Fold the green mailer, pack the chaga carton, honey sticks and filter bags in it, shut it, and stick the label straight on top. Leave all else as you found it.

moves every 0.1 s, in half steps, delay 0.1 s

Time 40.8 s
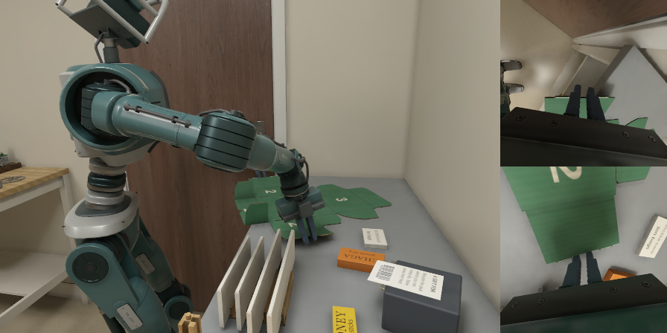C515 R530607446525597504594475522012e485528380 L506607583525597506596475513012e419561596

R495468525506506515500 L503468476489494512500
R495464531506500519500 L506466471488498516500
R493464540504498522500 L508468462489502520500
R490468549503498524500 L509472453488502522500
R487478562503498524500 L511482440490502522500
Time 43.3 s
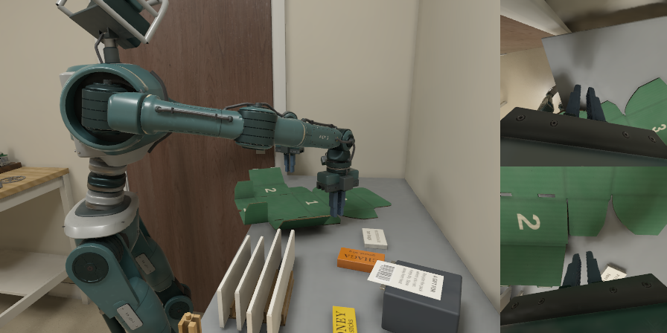C515 R554601470500600499590501543012e498530423 L534601581500600500575500434012e459547577

L507498473500604500500e504488501
L505500475500606500500
L503502476500606500500
L504500480500606500500
L504500484500604500500
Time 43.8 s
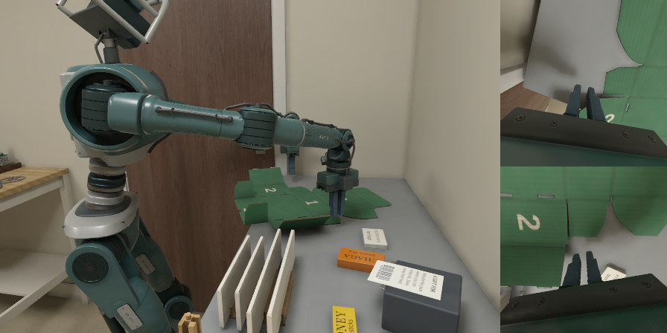C515 R554601470500600500590500543012e498530423 L535601574500600500490500401012e460545577

L502502487500606500500
L502502487500606500500
L502502487500606500500
L502502487500604500500
L502504487500606500500e502488501
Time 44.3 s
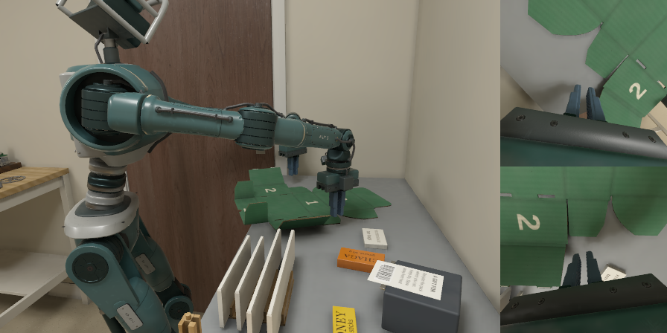C515 R554601470500600500590500543012e498530423 L536601571500600500413500451012e461544576

L502502487499602498500
L502500493500568500500
L499502498500528500500
L500500500
hold
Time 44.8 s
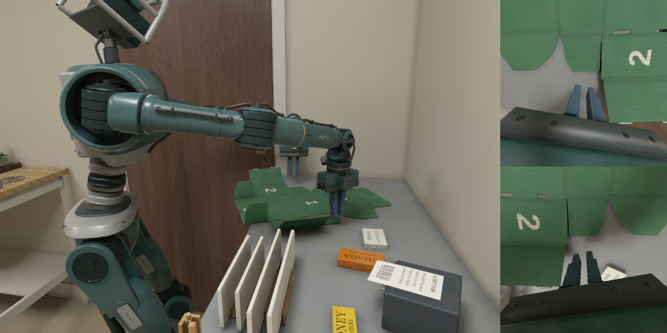C515 R554601470500600500590500543012e498530423 L536602569500600500400500508012e462542576

R500504500 L500502500
R499528504496498501500 L499528498503500503500
R497554511492498502500 L499556496506500505500
R498558513 L498558494506500505500
R498540507 L499540496
